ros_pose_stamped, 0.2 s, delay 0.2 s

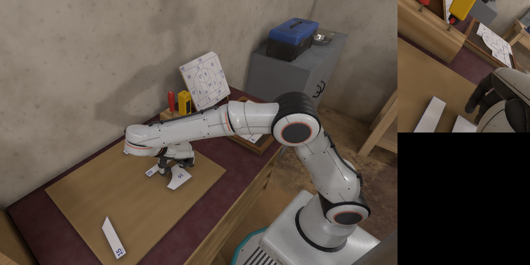R 569 244 23, 1 1 -100, 2 -100 -1, 29, tips 24 32 154, 23 101 157, 8 62 105, -14 57 94, -30 56 85. Base. Camera 80 575 744, 54 -50 -67, -68 -74 1
pose: {position: {x: 0.5692, y: 0.2437, z: 0.0231}, orientation: {x: -1.000, y: -0.010, z: -0.005, w: 0.004}}
gripper: {position: 0.0286}
thumb: {thumb_x: 0.0235, thumb_y: 0.0316, thumb_z: 0.1543}
index: {index_x: 0.0234, index_y: 0.1009, index_z: 0.1566}
middle: {middle_x: 0.0085, middle_y: 0.0620, middle_z: 0.1054}
ring: {ring_x: -0.0140, ring_y: 0.0568, ring_z: 0.0936}
little: {little_x: -0.0300, little_y: 0.0558, little_z: 0.0846}
base: {forward: 0.0000, left: 0.0000, turn_left: 0.000}

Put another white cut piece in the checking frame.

pose: {position: {x: 0.5684, y: 0.2441, z: 0.0166}, orientation: {x: -1.000, y: -0.010, z: -0.005, w: 0.004}}
thumb: {thumb_x: 0.0237, thumb_y: 0.0323, thumb_z: 0.1548}
index: {index_x: 0.0234, index_y: 0.1007, index_z: 0.1563}
middle: {middle_x: 0.0084, middle_y: 0.0617, middle_z: 0.1052}
ring: {ring_x: -0.0140, ring_y: 0.0567, ring_z: 0.0936}
little: {little_x: -0.0302, little_y: 0.0560, little_z: 0.0842}
